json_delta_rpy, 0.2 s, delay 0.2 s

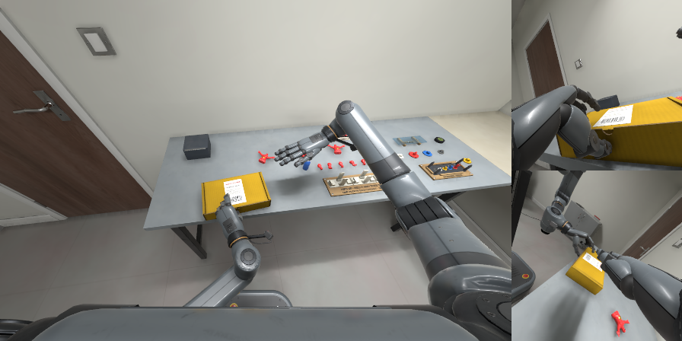R 575 -176 146, -6 22 -97, -22 95 22, 28, tips 58 103 74, 33 143 96, 6 153 102, -22 144 97. L 442 94 59, 75 12 -65, -48 -56 -67, 39, tips 16 -8 124, 27 -84 125, 6 -44 75, -13 -40 66. Base. Head 0 50. Camera 127 0 645, 64 0 -77, 0 -100 0

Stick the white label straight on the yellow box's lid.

{"right": {"grip": 0.30}, "left": {"position": {"x": 11.7, "y": 8.4, "z": 0.0}, "grip": 0.40}}
